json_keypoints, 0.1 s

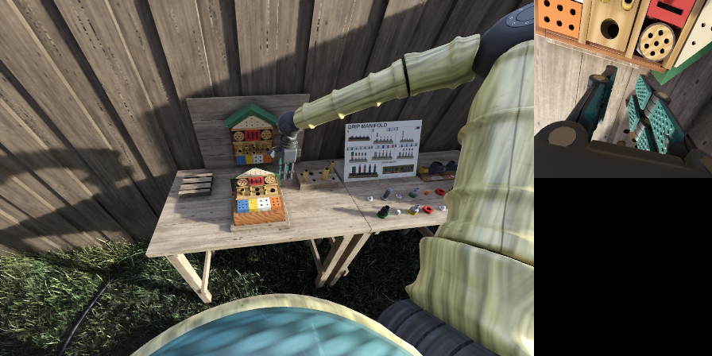R 685 -260 158, 1 0 -100, 99 -15 1, 27. Base. Camera 131 -23 669, 72 -20 -67, -27 -96 0
{"arm": {"points": [683.6, -259.6, 277.8, 661.2, -256.2, 157.6, 708.0, -263.2, 158.0]}, "base": [0.0, 0.0, 0.000]}

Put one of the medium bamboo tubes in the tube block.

{"arm": {"points": [702.4, -312.0, 277.2, 678.9, -309.0, 157.0, 727.3, -316.2, 157.4]}}
